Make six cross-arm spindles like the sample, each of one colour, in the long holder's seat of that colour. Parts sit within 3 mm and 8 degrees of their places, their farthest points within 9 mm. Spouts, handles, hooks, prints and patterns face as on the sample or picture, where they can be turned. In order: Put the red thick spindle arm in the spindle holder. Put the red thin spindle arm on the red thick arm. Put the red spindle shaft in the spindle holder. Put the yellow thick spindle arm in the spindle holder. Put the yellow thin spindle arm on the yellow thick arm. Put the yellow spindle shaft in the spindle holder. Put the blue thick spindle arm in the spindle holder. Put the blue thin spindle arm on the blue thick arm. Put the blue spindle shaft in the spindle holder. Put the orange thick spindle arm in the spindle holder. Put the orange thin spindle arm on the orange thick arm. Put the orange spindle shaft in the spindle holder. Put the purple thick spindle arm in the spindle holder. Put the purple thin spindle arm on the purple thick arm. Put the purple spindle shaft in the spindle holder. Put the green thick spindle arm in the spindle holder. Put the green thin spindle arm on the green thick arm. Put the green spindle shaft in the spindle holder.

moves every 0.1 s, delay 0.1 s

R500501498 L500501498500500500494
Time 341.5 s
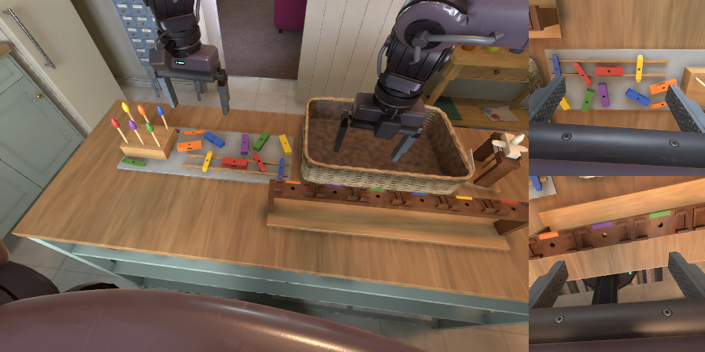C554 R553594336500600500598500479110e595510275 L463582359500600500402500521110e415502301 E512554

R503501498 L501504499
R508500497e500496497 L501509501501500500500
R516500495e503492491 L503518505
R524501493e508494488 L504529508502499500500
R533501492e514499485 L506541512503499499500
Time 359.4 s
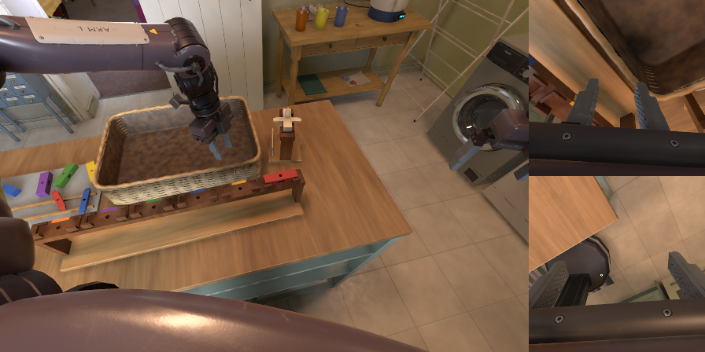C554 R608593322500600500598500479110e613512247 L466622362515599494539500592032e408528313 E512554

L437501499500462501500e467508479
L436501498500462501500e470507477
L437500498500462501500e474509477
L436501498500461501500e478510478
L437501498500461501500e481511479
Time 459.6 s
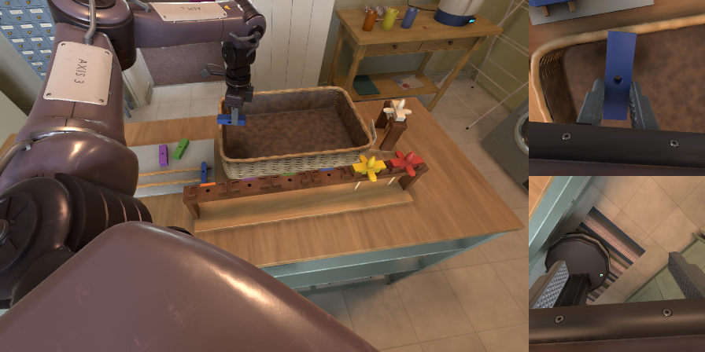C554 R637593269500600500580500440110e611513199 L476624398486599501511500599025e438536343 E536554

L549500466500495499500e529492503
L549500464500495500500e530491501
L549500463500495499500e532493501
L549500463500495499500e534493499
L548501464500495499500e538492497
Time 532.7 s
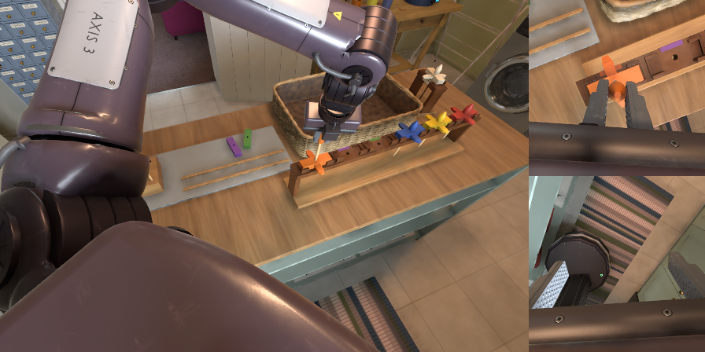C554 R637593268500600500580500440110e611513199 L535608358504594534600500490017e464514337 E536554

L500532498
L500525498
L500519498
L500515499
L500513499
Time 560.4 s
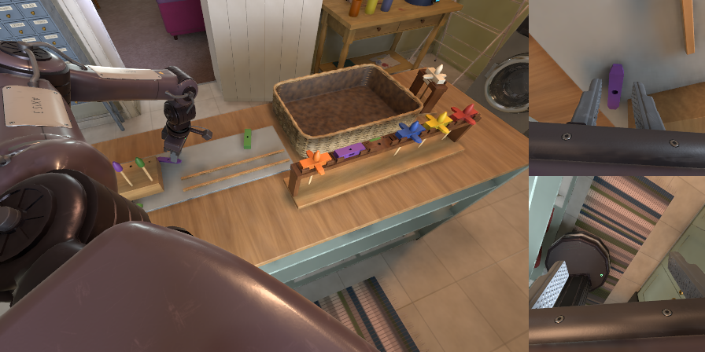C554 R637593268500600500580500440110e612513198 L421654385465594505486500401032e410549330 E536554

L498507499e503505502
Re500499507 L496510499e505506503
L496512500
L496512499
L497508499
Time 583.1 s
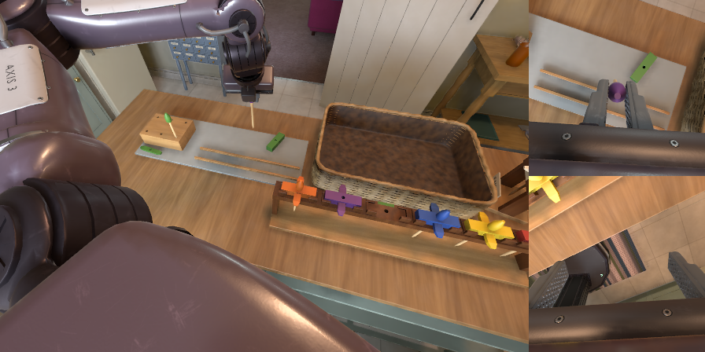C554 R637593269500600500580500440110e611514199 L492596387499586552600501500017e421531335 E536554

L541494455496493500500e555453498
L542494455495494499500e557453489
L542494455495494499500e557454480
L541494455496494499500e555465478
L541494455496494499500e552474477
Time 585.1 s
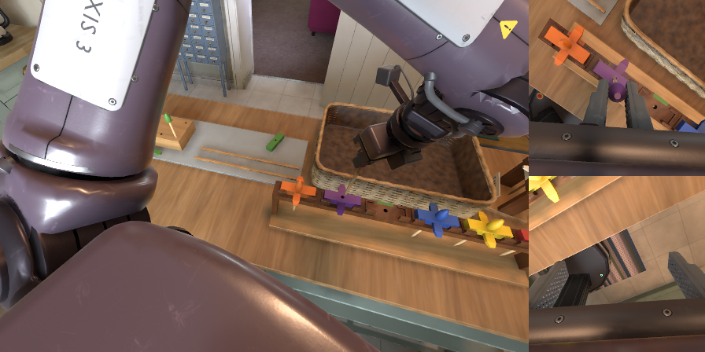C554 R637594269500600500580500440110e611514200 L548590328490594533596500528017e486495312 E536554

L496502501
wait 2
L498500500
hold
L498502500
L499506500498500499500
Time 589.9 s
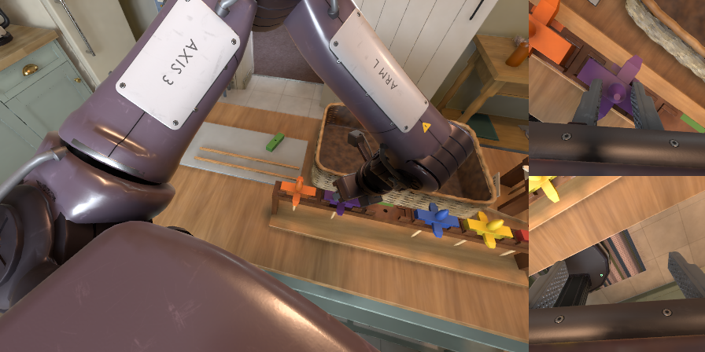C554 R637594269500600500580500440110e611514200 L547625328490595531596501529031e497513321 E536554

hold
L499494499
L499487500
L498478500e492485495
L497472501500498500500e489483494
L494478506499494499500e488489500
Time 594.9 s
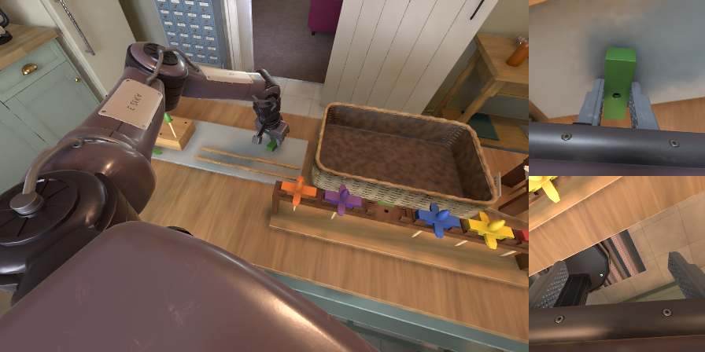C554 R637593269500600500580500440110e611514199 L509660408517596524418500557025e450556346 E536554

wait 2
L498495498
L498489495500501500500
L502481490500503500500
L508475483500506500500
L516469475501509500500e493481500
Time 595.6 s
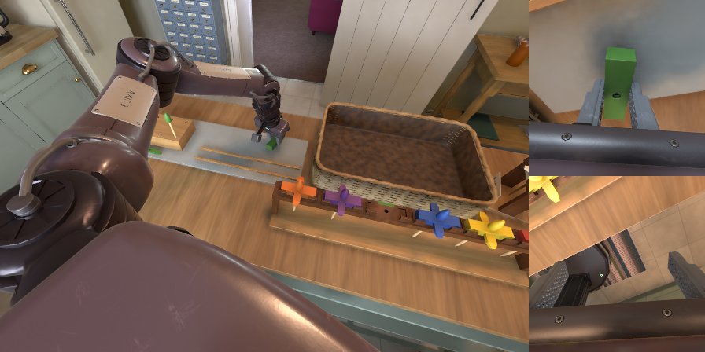C554 R637593269500600500580500440110e611514199 L510655406517596524419500559025e447554346 E536554

L523465467500512499500e495479499
L527463464500514499500e497481499
L528463463500515500500e501482499
L528463463500515500500e505481499
L529464462500515500500
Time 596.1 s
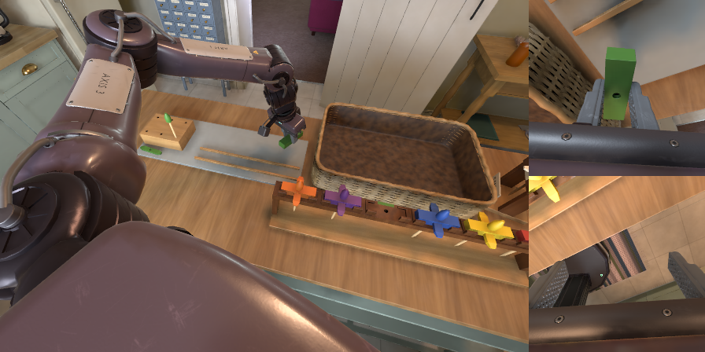C554 R637594269500600500580500440110e611514199 L522636390523595520434500576025e443544345 E536554

L531467460500516499500
L534472458500518499500
L536480456500520499500
L537488454500521499500e526489500
L538495453500522499500
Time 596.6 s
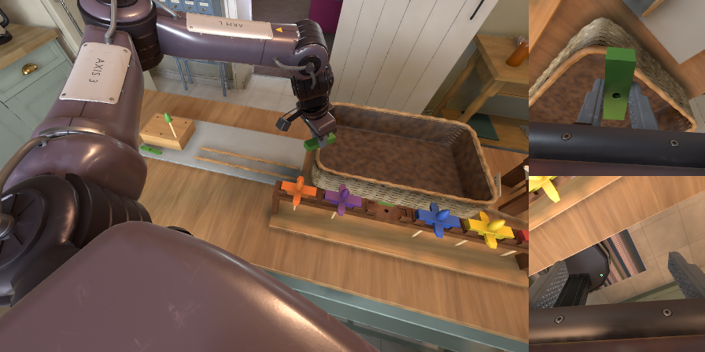C554 R637593269500600500580500440110e611514199 L540619368529595512462500593025e448536345 E536554

L538499452500523499500
L538500452500523499500
L537501453500522498500e537498496
L536502452500521498500e538498494
L534505454500518499500e539501492
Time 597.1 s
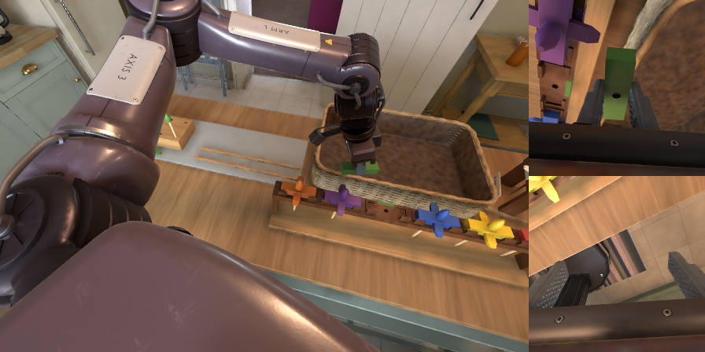C554 R637593269500600500580500440110e611513199 L559617344533594500500500600025e466534344 E536554

L527508459500513499500e533504492
L519510466499507499500e525504493
L510509477e517504495
L504507487e511505497
L501504494
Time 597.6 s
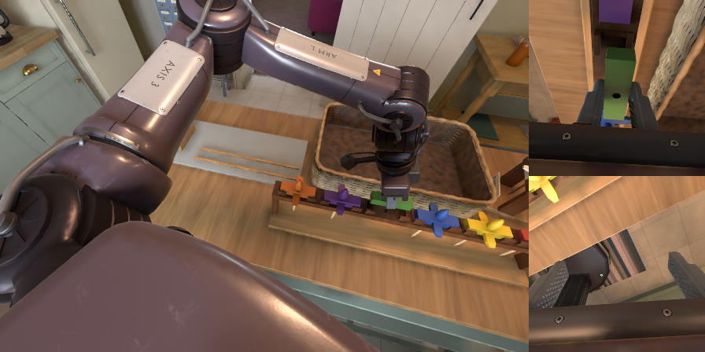C554 R637594269500600500580500440110e611514200 L575622322533594491525500597025e481535341 E536554

hold
hold
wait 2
L498500500
L497500501
hold
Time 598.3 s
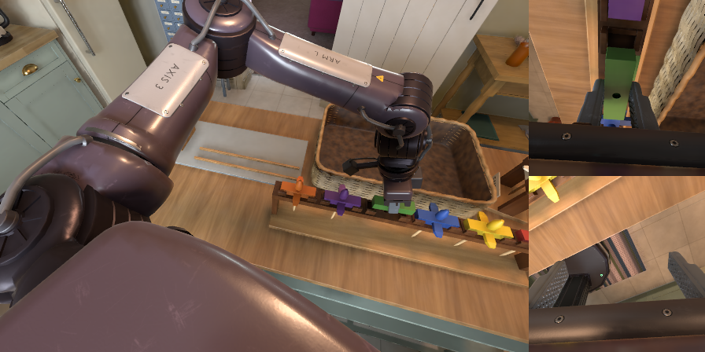C554 R637594269500600500580500440110e611514200 L576623320533594491525500597025e482536340 E536554

hold
hold
L498503500501501500500
L497506500
L497508500
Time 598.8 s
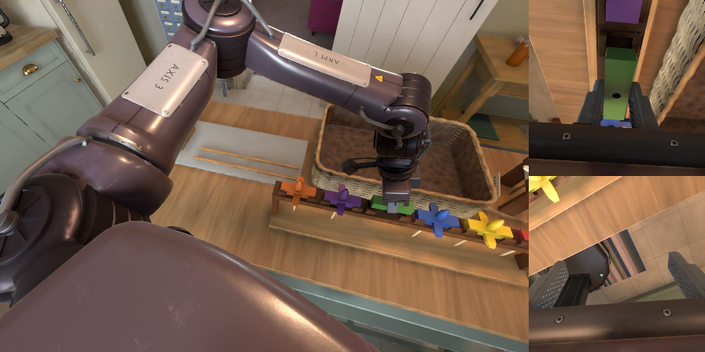C554 R637594269500600500580500440110e611514200 L575623321533594492525500597025e482536340 E536554

L498507500
L498505499
L498504497
L498504498
L498504499
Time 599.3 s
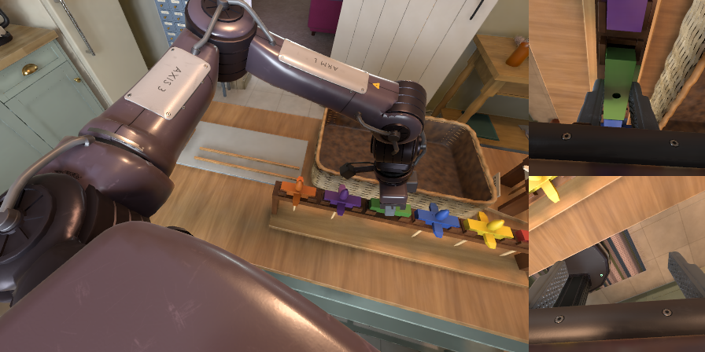C554 R637594269500600500580500440110e611514200 L575626320533594492525500597025e482538340 E536554

L496503500
L496502500
L496502500500500502500
L497503499501500503500
L497504500501500504500
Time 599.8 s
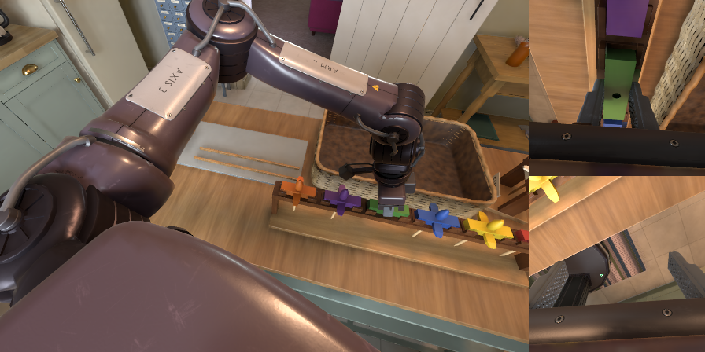C554 R637594269500600500580500440110e611514199 L574627320532594492525500597025e482538340 E536554

L498503500501500503500
L498502500
L498501500500500501500
hold
hold
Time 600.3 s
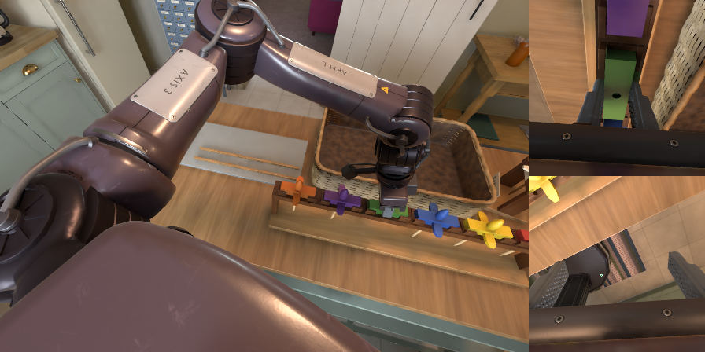C554 R637594269500600500580500440110e611514200 L574628321528596493525500597025e485538339 E536554

L498501500500500500511
hold
hold
hold
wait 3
L498494500
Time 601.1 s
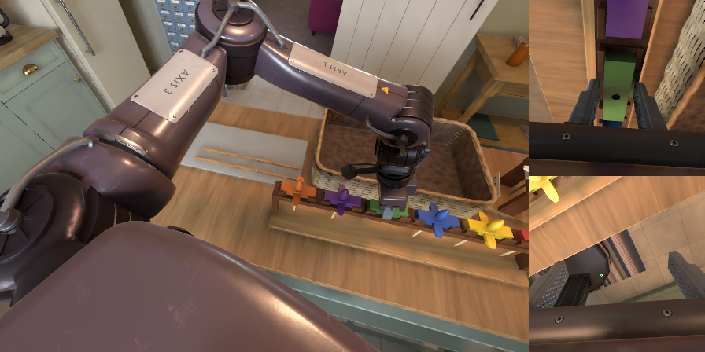C554 R637594269500600500580500440110e611514200 L574628321528596493525500597036e485538339 E536554

L498488500
L498481501
L496479505
L494485514501501501500
L489496525501501503489e497491499
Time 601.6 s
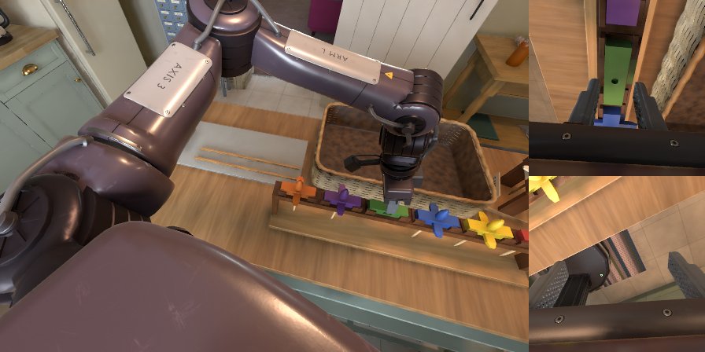C554 R637594269500600500580500440110e611514200 L574621322528596493525500597036e483535339 E536554

L482503537501501504500
L474505544501501505500
L461505542501501505500
L451504537502501505500e471494507
L445503531502501505500e467493506
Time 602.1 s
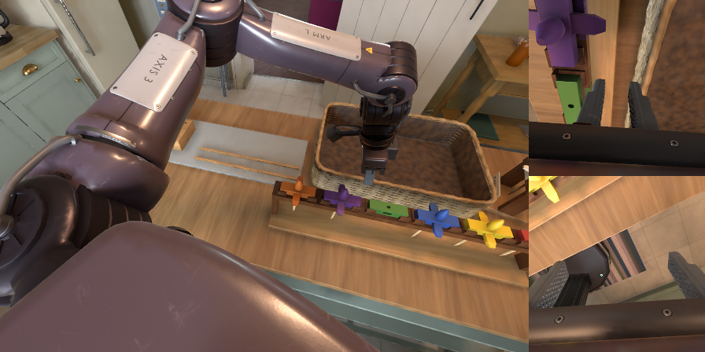C554 R637594269500600500580500440110e611514200 L562621341521598494527500596025e475532341 E536554

L442503527502501505500e465495505
L442504526502501505500e464496503
L442505526501501505500e466497501
L441507524501502505500
L441508522502502506500
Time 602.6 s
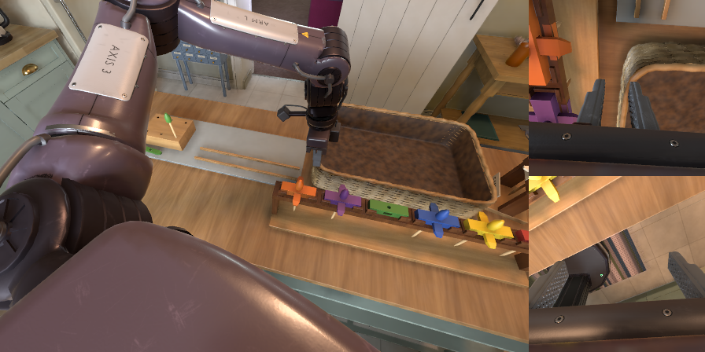C554 R637594269500600500580500440110e611514199 L532623357512599497529500596025e455529344 E536554

L440510519502501506500
L440511517502501505500
L440514515502501505500
L439515514502501506500
L439517512502501506500
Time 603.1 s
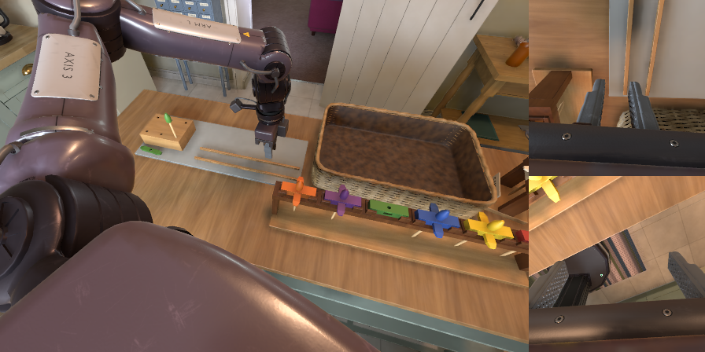C554 R637594269500600500580500440110e611514199 L500628368502600500532500595025e434532341 E536554

L440518511502501505500
L441518510502501505500e469517488
L440517510502501506500e471520487
L439517510502501505500e472521485
L440516510502501504500e472518482
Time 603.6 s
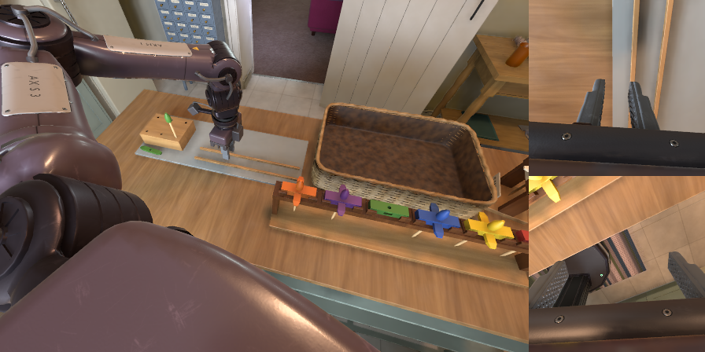C554 R637593269500600500580500440110e612514199 L467638374492600503534500594025e416541334 E536554

L440514509502501504500e473516481
L440513508501501503500
L440512507501501502500
L440511507
L440510507501500501500
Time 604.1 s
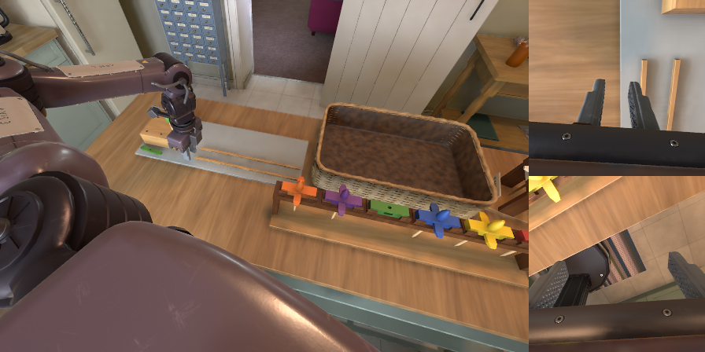C554 R637593269500600500580500440110e612514200 L434645380486599505536500593025e401550323 E536554

L440510507
L444509506
L449508506
L462507510
L476507515
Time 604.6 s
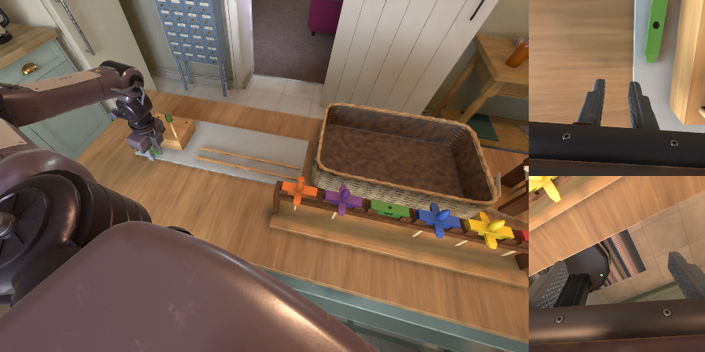C554 R637593269500600500580500440110e612514200 L403650384486599506536500593025e395553315 E536554

L493507523
L504506528
L508505523500500501500
Re500500502 L506503514e517504516
L503501505
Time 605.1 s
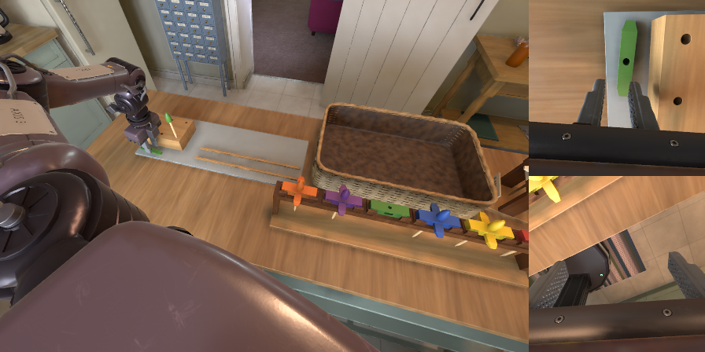C554 R637594269500600500580500440110e612514200 L398654396485599505536500593025e404551326 E536554

hold
L500500499
hold
hold
L502503498
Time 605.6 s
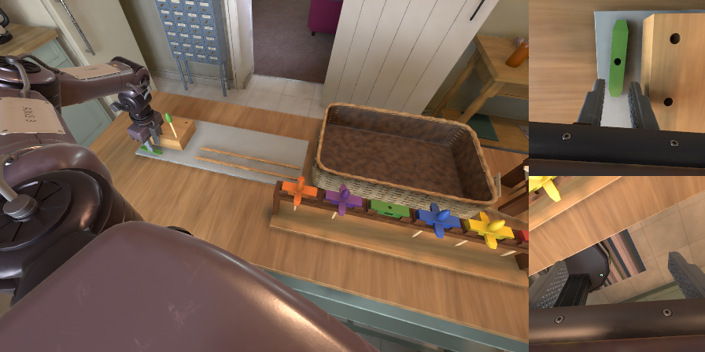C554 R637593269500600500580500440110e612514200 L399654398485599506536500593025e406552328 E536554

L502507497
L501511497
L500513498
L499512499
L499509500
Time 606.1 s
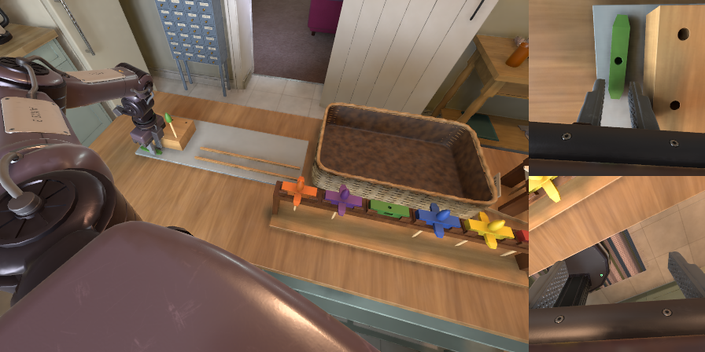C554 R637593269500600500580500440110e612514200 L399659398485599506536500593025e407553329 E536554

L500505499
hold
hold
L500499499500500500475
hold
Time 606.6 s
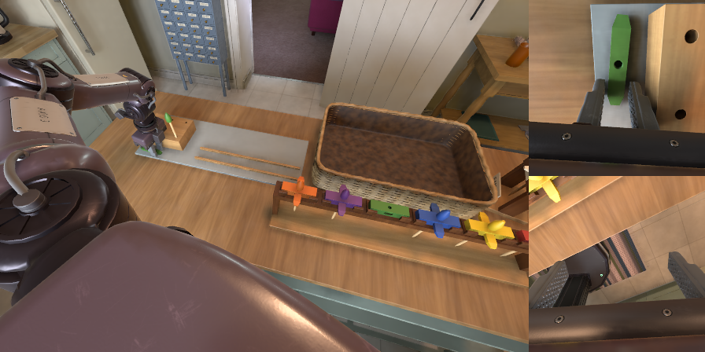C554 R637593269500600500580500440110e612514200 L399661398485599506536500593025e408554329 E536554

hold
hold
hold
L500500498
hold
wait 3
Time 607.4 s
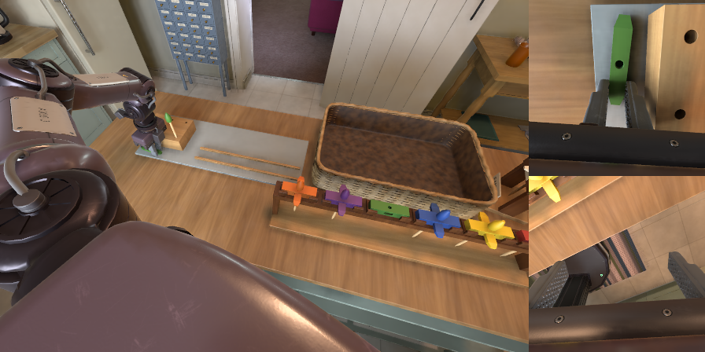C554 R637593269500600500580500440110e612514200 L399661398485599505536500593017e409554330 E536554

L501500498
L502500498
hold
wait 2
L500494498
L499487496
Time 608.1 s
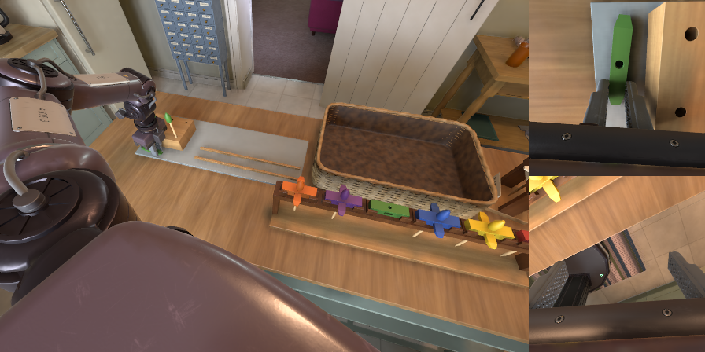C554 R637593269500600500580500440110e612514200 L399661398485599505536500593017e409554329 E536554

L495484489
L492484481
L494486476
L500489475
L515492479
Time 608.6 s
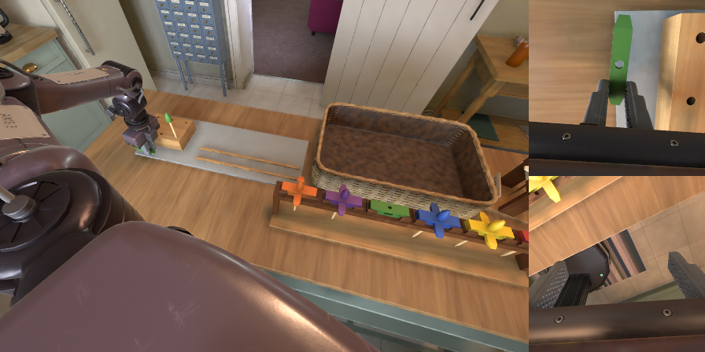C554 R637593269500600500580500440110e612514199 L397654392485599506536500593017e399552321 E536554

L532492485
L547491487
L556490486
L560489485
L561489485
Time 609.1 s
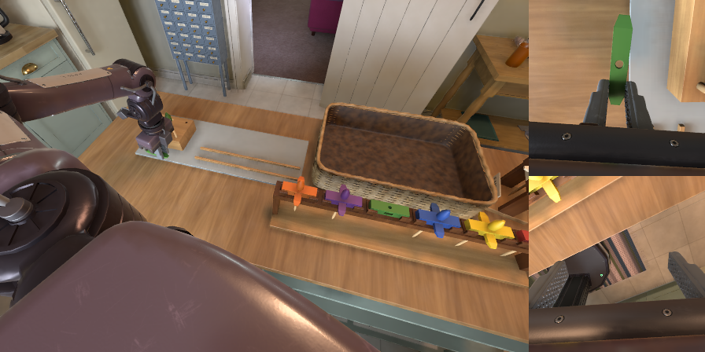C554 R637593269500600500580500440110e612514200 L416648382485599506536500593017e396552317 E536554

L561489485500502500500
L561489486500505500500
Re500499504 L561489488500507500500e526493525
L561489488500508499500e530491526
L561487489500510499500
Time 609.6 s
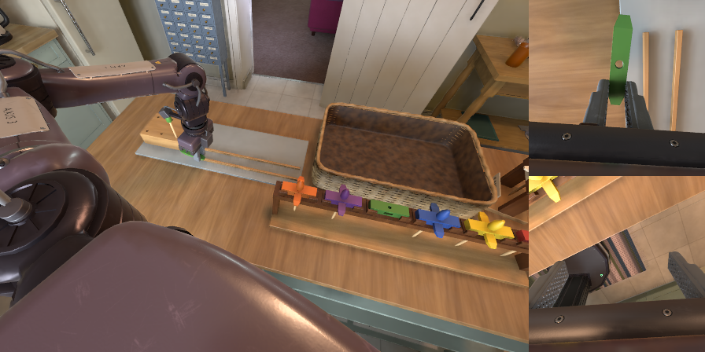C554 R637593269500600500580500440110e612514200 L449642375485599507542500591017e406550327 E536554

L561489488499513500500
L561489489499515500500e544484525
L561488490500516500500e548475522
L561486491501517500500e550476518
L561487490500518500500e553479514
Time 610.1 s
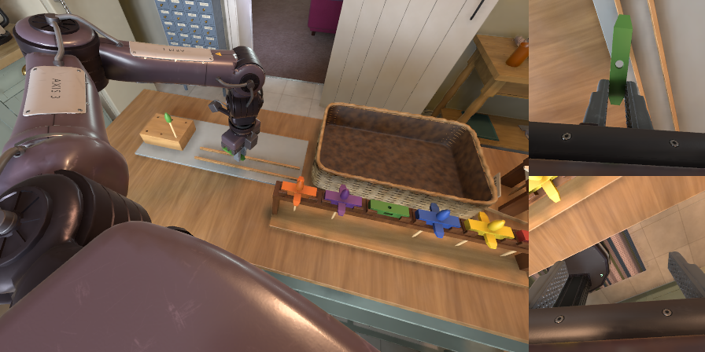C554 R637593269500600500580500440110e612514199 L483635370487599510563500578017e427542340 E536554

L561488490500518499500e553479509
L561488488500518499500e555480504
L560487486500518500500e554483500
L559487483500518500500
L558487480500518499500
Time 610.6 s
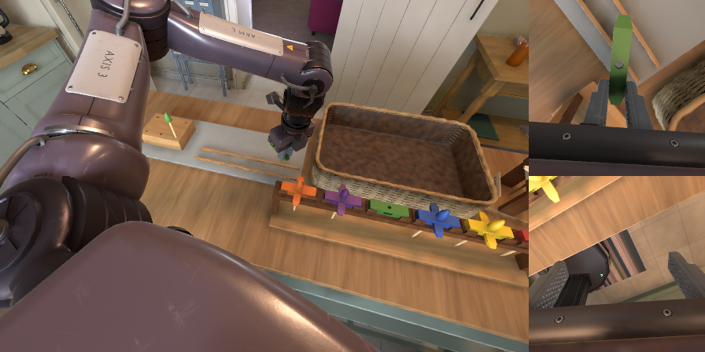C554 R637593269500600500580500440110e611514199 L517628364491599514585500552017e455532344 E536554

L557488477500519499500e549492490
L556488474500519500500e551484483
L554487472500519500500e549485479
L552487469500518499500e544492479
L549488464500518499500e540495478
